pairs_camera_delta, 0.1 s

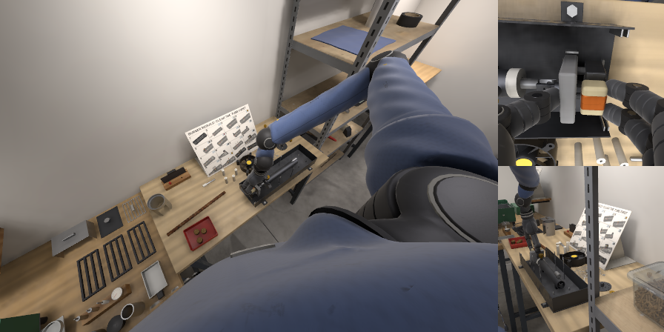R 26 114 913, -14 51 85, -80 45 -40, 46, tips 0 -33 176, 15 36 178, -15 36 178. Base. Head -24 55. Camera 1727, 0 -57 -82

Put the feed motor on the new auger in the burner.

position x=+1 y=+0 z=+0 rotation rx=+0.5 ry=-0.1 rz=+0.0 grip=-15 thumb thumb_x=+0 thumb_y=+20 thumb_z=-6 index index_x=+0 index_y=-19 index_z=-5 middle middle_x=+0 middle_y=-17 middle_z=-4 | base forward=+0 left=+0 turn_left=+0.0
